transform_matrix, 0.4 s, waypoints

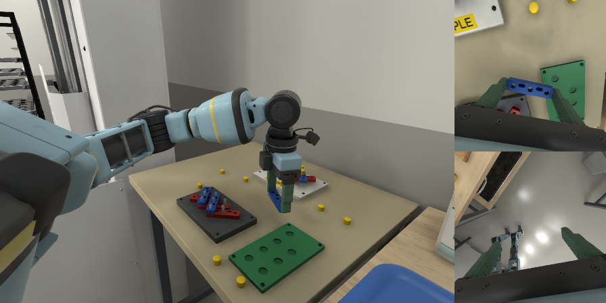R 415 -379 296, 0 0 -100, 0 -100 0, 110. L 436 512 72, 0 0 -100, 17 -99 0, 81. Base. Camera 317 -4 388, 0 93 -36, 100 -1 -2
right matrix: 1.000 0.000 0.000 0.415 0.000 -1.000 0.000 -0.379 0.000 0.000 -1.000 0.296; gripper: 0.110
left matrix: 0.985 0.170 0.001 0.436 0.170 -0.985 0.003 0.512 0.001 -0.003 -1.000 0.072; gripper: 0.081
base: 0.000 0.000 0.000

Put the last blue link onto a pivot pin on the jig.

left matrix: 0.994 -0.109 -0.005 0.327 -0.109 -0.994 -0.003 0.518 -0.005 0.004 -1.000 0.071; gripper: 0.072
